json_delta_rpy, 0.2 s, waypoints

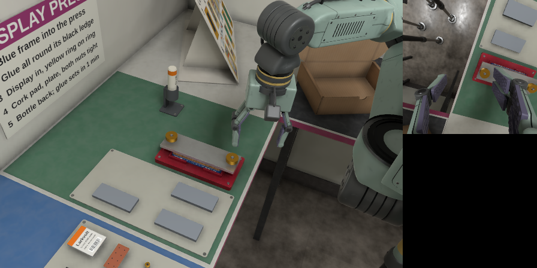R 463 16 149, 0 0 -100, 81 59 0, 80. Base. Camera 222 516 661, 45 -57 -69, -75 -66 6

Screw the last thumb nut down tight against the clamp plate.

{"done": true}
